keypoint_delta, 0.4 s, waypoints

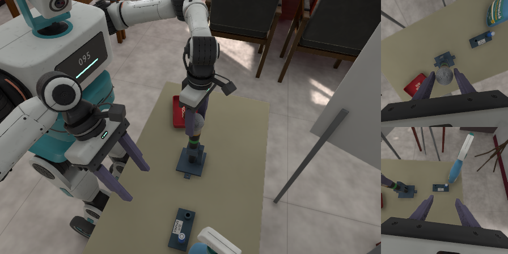R -99 536 283, 42 89 -17, -37 0 -93, 71. L 47 589 506, 0 100 0, -50 0 -87, 61. Base. Camera 803, 4 76 64, 100 -5 0

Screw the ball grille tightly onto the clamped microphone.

R500500500 L501500501536500528463500472 B500500500
